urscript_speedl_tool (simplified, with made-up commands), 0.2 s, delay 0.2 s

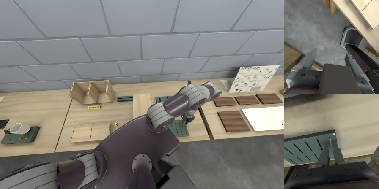R 401 908 210, 2 94 -34, 100 0 7, 19. L -474 658 -193, 0 100 0, 82 0 57, 94. Base. Head -34 60. Camera 1738, 0 87 50, 100 0 0

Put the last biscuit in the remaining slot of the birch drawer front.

right: speedl(in_tool([0.007, -0.001, 0.008, 0.00, 0.01, 0.01]), a=5)
right: rq_move(221)
left: speedl(in_tool([0.000, 0.000, 0.000, 0.00, 0.00, 0.00]), a=5)
left: rq_move(0)
set_base([0.000, 0.000, 0.00])
set_head([0.00, 0.00])
